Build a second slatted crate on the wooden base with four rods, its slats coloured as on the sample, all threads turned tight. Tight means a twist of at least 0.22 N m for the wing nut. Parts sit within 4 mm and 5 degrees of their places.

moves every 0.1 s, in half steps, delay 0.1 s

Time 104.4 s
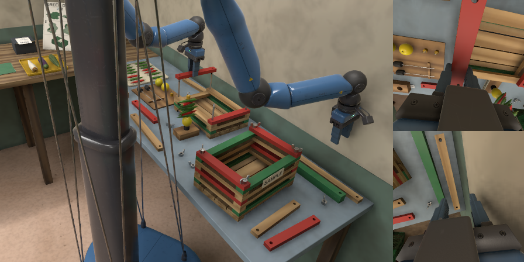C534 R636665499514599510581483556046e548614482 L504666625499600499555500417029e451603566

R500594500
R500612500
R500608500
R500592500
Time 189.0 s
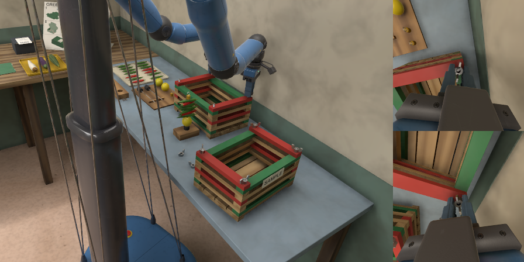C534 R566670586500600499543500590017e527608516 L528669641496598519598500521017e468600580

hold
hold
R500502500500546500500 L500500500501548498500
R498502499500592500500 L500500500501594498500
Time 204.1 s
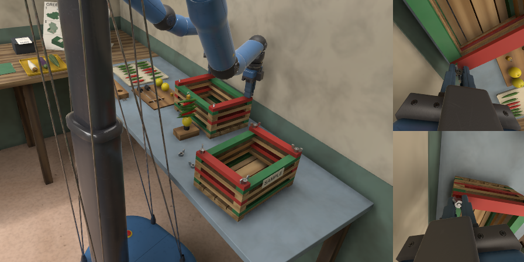C534 R566670585500600499436499423016e527608516 L528670642500600500401500513016e470592589

R499500504501602498534
R499500504501564498500 L500500500500500500500
R500500503501524498500
hold
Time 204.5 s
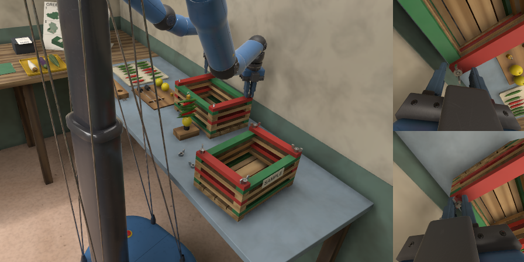C534 R566670585500600500402500482016e527608516 L528670641500600500401500516050e470592589

R500500503500500500500
hold
L500498500
hold
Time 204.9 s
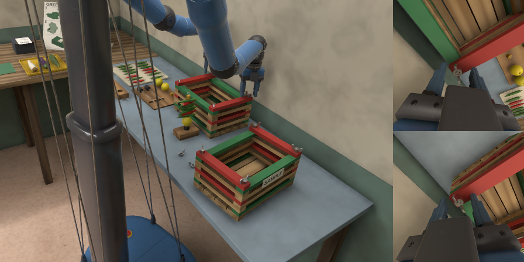C534 R566671586500600500401500485050e527607517 L527670641500600500401500516050e470592589

hold
hold
hold
R498500499500454500500 L500500500500454500500
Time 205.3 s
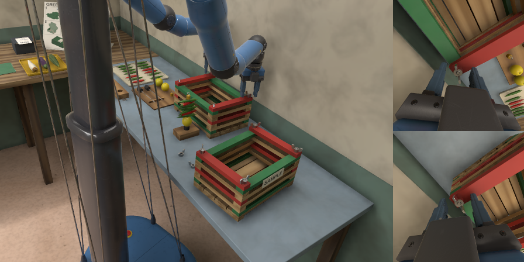C534 R566670586500600500401500484050e527607516 L528670641500600500401500516050e471592589

R498500499500406500500 L500500500500406500500
R500498500500392500500 L500498500500392500500
R500498500500390500500 L498498499500392500500
R500500497500390500500 L498500499500390500500
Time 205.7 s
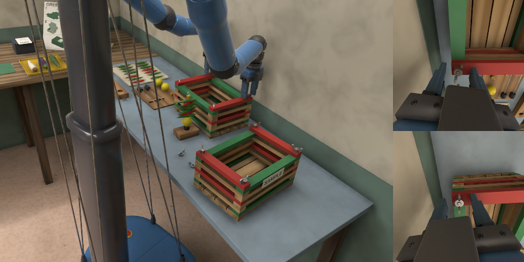C534 R566670586500600500432500426050e527608516 L528670641500600500413500452050e471592589

R498500499500390500500 L500500500500390500500
R500498500500390500500 L500498500500392500500
R500498500500390500500 L500500500500392500500
R500500500500390500500 L500500500500390500500
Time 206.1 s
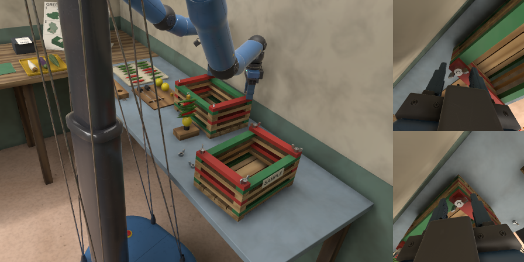C534 R566670586500600500511500401050e526608516 L527670641500600500478500402050e471592589

R500500500500390500500 L501498498500390500500
R500498500500390500500 L501498498500390500500
R498498499500398500460 L498500499500390500500
R498500499500438500460 L500500500500392500500
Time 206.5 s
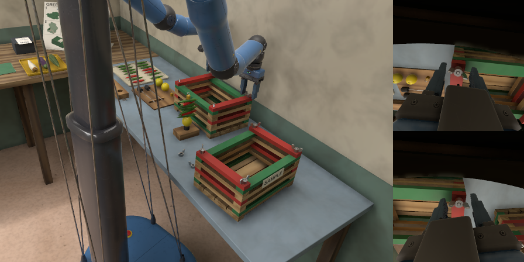C534 R566670586500600500581500442050e526608516 L528670641500600500559500419050e471592589

R500500500500482500460 L500500500500392500500
R500500500500502500500 L500498500501390498500
R500500500500512500460 L500498500501390498500
R498500499500548500465 L498500499500392500500
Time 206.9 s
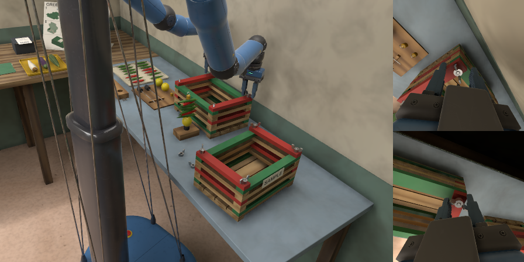C534 R565670586500600500589500455026e526608516 L528670641500600501600500490050e471592589

R500498497500588500500 L500500500498400499460
R498498499500606500500 L500500500498438499460
R498498499500608500500 L498498499500482500460
R497498500500608500500 L498498499500502500460
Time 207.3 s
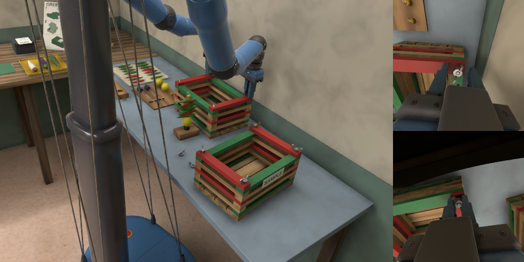C534 R566671586500600500543500410016e526608516 L528671642500600500588500547036e471592589

R497498500500608500500 L498498499500512500471
R499498502500608500500 L500498500500548500500
R499498502500608500500 L500500500500588500500
R499498502500608500500 L500500500500604500500
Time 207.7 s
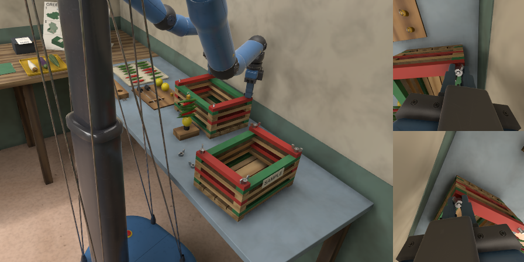C534 R566671586500600500462500408016e526608516 L528670641500600500598500521016e471592589

R499500502500608500500 L500500500500608500500
R497500503500608500500 L500500500500608500500
R499500504500602500534 L500500500500608500500
R499498504500564500500 L500500500500608500500
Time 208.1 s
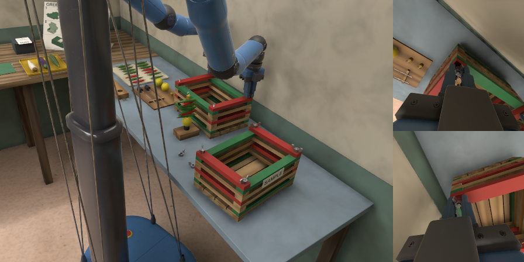C534 R566671585500600499406500465016e527608516 L528670641500600500582500443016e471591589

R500498503501516498500 L500498500500608500500
R500498503503458500500 L500498500500608500500
R500500500500412500500 L500500500500608500500
R500500500500394500500 L500500500500608500500
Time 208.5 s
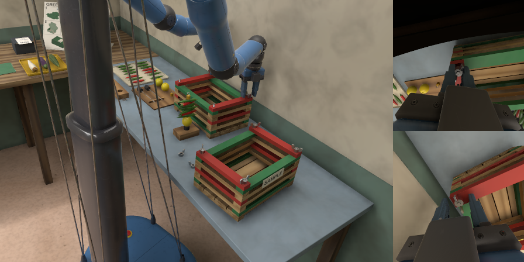C534 R566671586500600500408500460049e526608516 L528670641500600500513500401016e471592589

R500500500500390500500 L499500502500608500500
R500500500500390500500 L499500502500608500500
R500500500500390500500 L500500500500608500500
R498498499500390500500 L500500500500608500500
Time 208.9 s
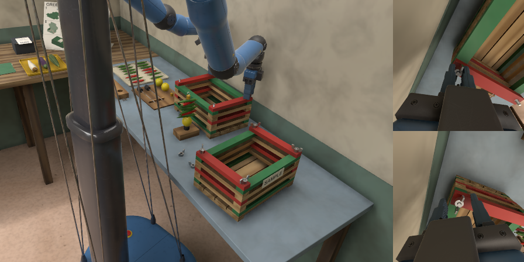C534 R566671586500600500469500405050e526608516 L528671641500600500435500424016e471591589

R498498499500390500500 L500500500500608500500
R500500500500390500500 L500500500501608498500
R500500500500390500500 L500500500501602498534
R500500500500390500500 L500500500500564500500
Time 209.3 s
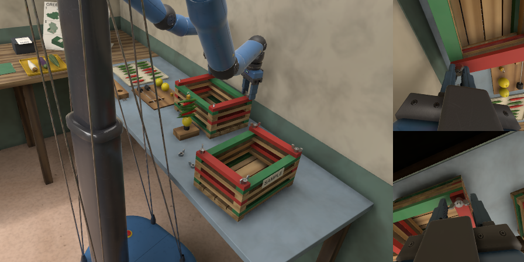C534 R566671586500600500551500414050e526608516 L528671641500600500400500496016e471591589

R500500500500398500460 L500500500500524500500
R500498500500438500460
R500498500500482500460
R500500500500502500500 L498498499500500500500
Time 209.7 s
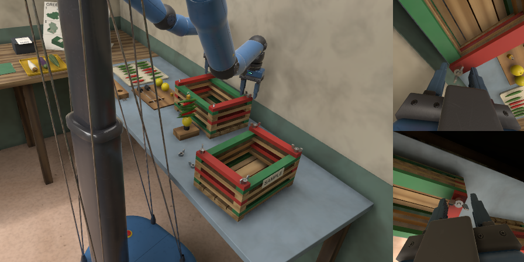C534 R566671586500600500590500457047e527608516 L528671642500600500401500516050e471591589

R500500500500512500460
R500500497498548499500
R497498500500588500500
R497500500500606500500
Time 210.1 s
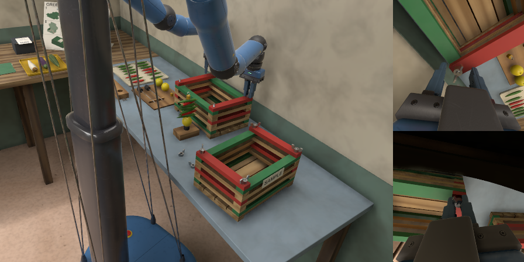C534 R566671586500600500576500435016e527608516 L528671641500600500401500516050e471592589

R497500500500608500500
R497500500500608500500
R497500500500608500500
R499500502500608500500
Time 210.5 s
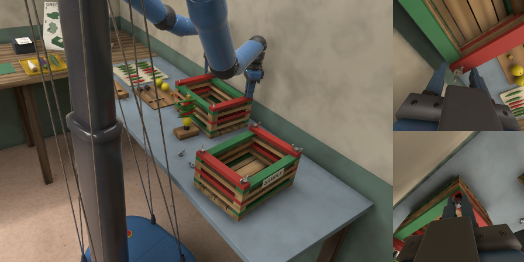C534 R566671586500600500502500400016e527608516 L528671641500600500401500516050e471592589

R499500502500608500500
R497500503500608500500
R497500503500608500500
R497500503500608500500
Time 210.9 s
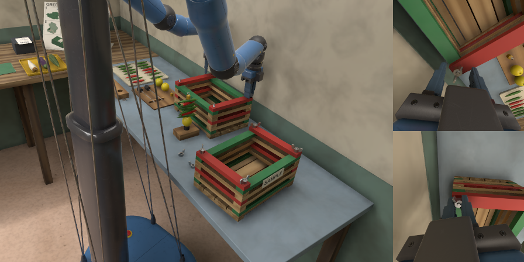C534 R566671585500600500428500431016e527608516 L528670641500600500401500516050e471592589

R497500503500602500534
R499500504500564500500
R499500504500524500500
hold
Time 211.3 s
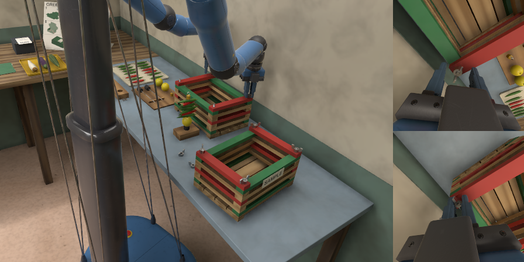C534 R566671585500600500401500484016e527608516 L528670641500600500401500516050e471592589

hold
R500500500500500500500
hold
R500498497
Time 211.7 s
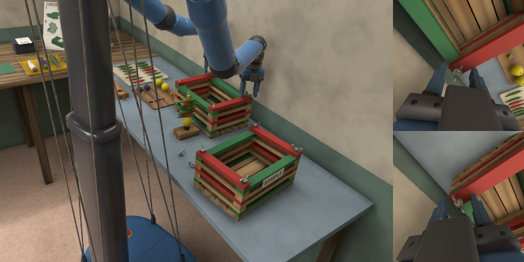C534 R566671586500600500401500485050e527607516 L528671642500600500401500516050e471592589

hold
hold
hold
hold
R500500500500452500500 L500500500500452500500
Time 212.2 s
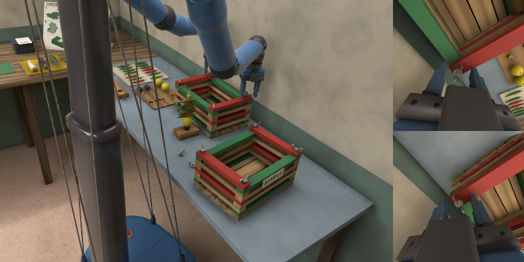C534 R566671586500600500401500485050e527608516 L528670641500600500401500516050e471592589

R500500500500402500500 L500500500500404500500
R500498500500388500500 L500498500500388500500
R498498499500386500500 L500498500500386500500
R498500499500386500500 L500498500500388500500
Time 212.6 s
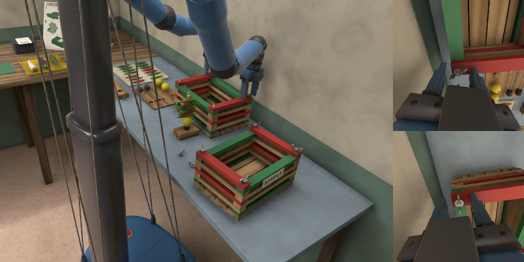C534 R566671586500600500426500433050e527607516 L528671641500600500409500459050e471592589

R500500500500386500500 L500500500500388500500
R500498500500386500500 L500500500500386500500
R500498500500386500500 L500500497500386500500
R501500498500386500500 L500498497500388500500
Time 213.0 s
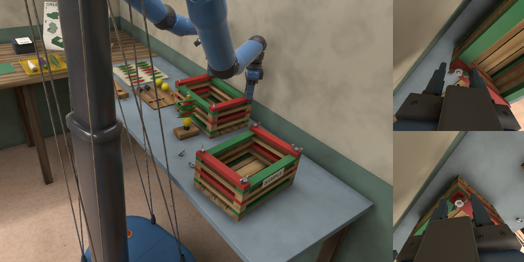C534 R566671586500600500505500400050e526608516 L528671642500600500473500404050e471591589

R501500498500386500500 L500498500500388500500
R498500499500386500500 L500500500500386500500
R500500500500386500500 L500500500500386500500
R500498500500388500500 L500498500500388500500
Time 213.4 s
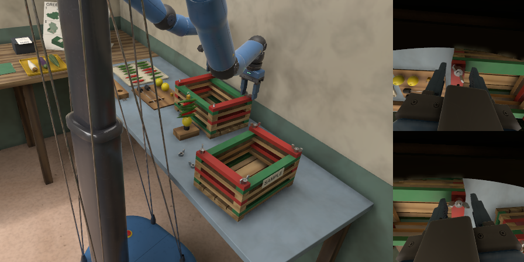C534 R566671586500600500580500440050e526608516 L528671641500600500556500417050e471591589

R500498500500396500460 L500498500500388500500
R498500499500436500460 L500500500501388498500
R500500500500480500460 L500500500501388498500
R500498500500500500500 L498500499498386499500
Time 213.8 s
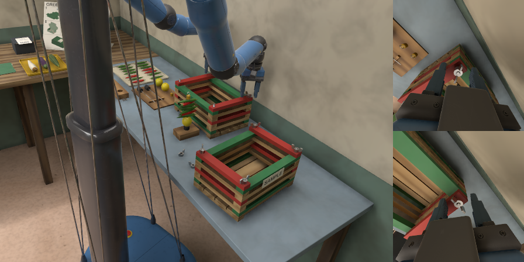C534 R566671586500600500600500507050e526608516 L528671642500600501599500489050e471591589

R500498500500512500460 L498498499498386499500
R498500499500546500470 L500498500500388500500
R501500498500582500500 L501500498500396500460
R501500498500598500500 L501500498500436500460
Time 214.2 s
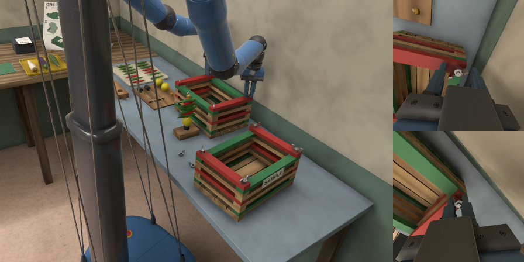C534 R566671586500600500600500491016e527608516 L528670641500600500572500569050e471592589

R501500498500600500500 L500500500500480500460
R500500500500600500500 L500498500500502500500
R498500499500600500500 L500498500500512500460
R498500499500600500500 L500498500500550500490
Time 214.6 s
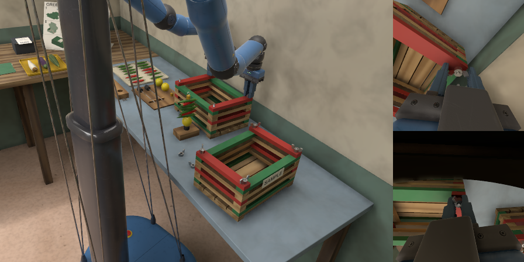C534 R566671586500600500566500425016e527608516 L528671641500600500551500586040e471591589

R498500499500600500500 L500498500500592500490
R498500499500600500500 L500498500500608500490
R499500502500600500500 L500498500500612500500
R499500502500600500500 L500498500500612500500
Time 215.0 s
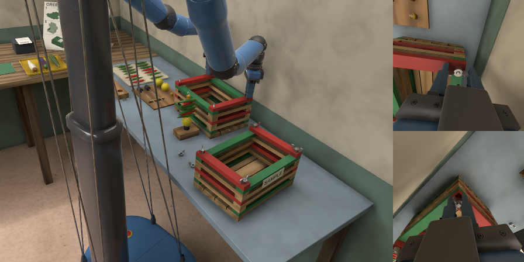C534 R566671586500600500495500400016e526608516 L528671641500600500590500544040e471591589

R499500502500596500500 L501498498500612500500
R499500502500580500500 L501498498500612500500
R499500502500558500500 L500498500500612500500
R499500502502532501500 L500498500500612500500
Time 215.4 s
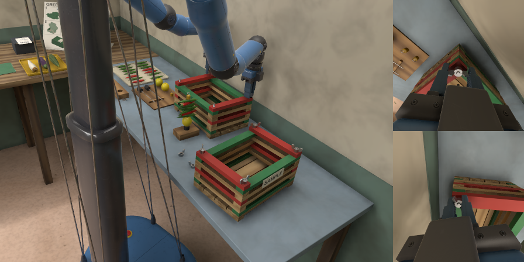C534 R566671585500600499432500426016e527608516 L528671641500600500592500460040e471591589

L500498500500612500500
L500498500500612500500
L500498500500612500500
L500498500500612500500
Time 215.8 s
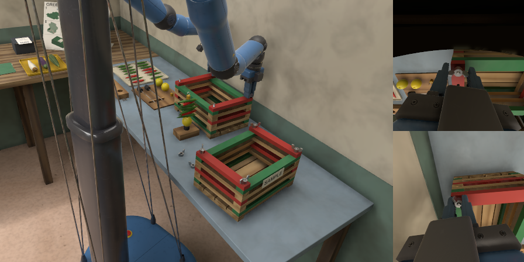C534 R566671585500600500423500436016e527608516 L528671641500600500529500404040e471591589

L500498500500612500500
L500498500500612500500
L500498500500612500500
L500498500500612500500
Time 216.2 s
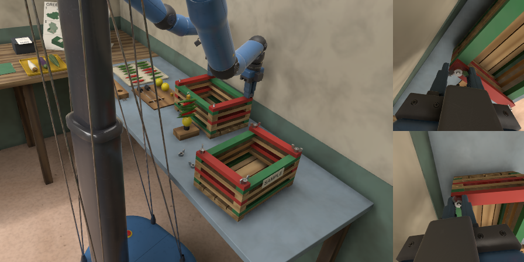C534 R566671585500600500423500436016e527608516 L528671641500600500446500416040e471591589

L500498500500612500500
L500498500500612500500
L500498500500604500510
L500498500500566500500
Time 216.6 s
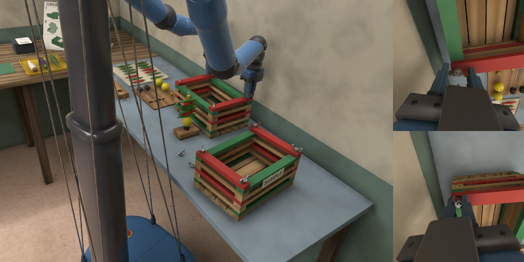C534 R566671585500600500423500436016e527608516 L528671641500600500401500486040e471591589

L500498500500524500500
L500498500500506500500
hold
hold
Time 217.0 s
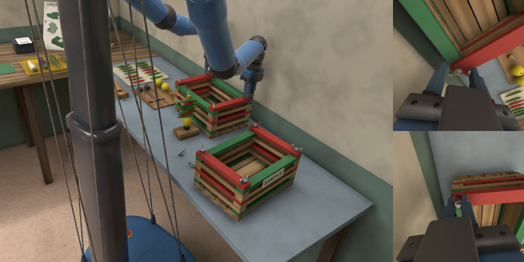C534 R566671585500600500423500436016e527608516 L528671641500600500401500516050e471591589

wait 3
L500500500500452500500
L500500500500402500500
L500500500500388500500
L499500502500388500500
